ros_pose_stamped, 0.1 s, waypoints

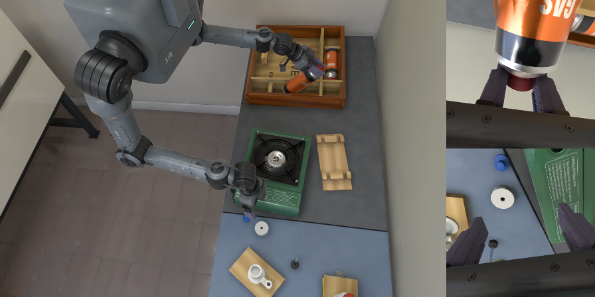R 383 -212 147, 16 0 -99, 0 100 0, 94. L 419 418 191, 74 20 -65, -26 97 0, 34. Base. Camera 576 -583 1262, -31 41 -86, 90 41 -13
right_pose: {position: {x: 0.3825, y: -0.2122, z: 0.1470}, orientation: {x: -0.001, y: 0.997, z: 0.000, w: 0.078}}
right_gripper: {position: 0.0940}
left_pose: {position: {x: 0.4190, y: 0.4180, z: 0.1910}, orientation: {x: -0.120, y: 0.899, z: 0.055, w: 0.417}}
left_gripper: {position: 0.0339}
base: {forward: 0.0000, left: 0.0000, turn_left: 0.000}

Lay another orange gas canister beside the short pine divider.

right_pose: {position: {x: 0.3829, y: -0.2121, z: 0.1478}, orientation: {x: -0.001, y: 0.997, z: -0.001, w: 0.075}}
left_pose: {position: {x: 0.4191, y: 0.4184, z: 0.1771}, orientation: {x: -0.123, y: 0.923, z: 0.047, w: 0.362}}
left_gripper: {position: 0.0002}
base: {forward: 0.0003, left: -0.0003, turn_left: 0.000}
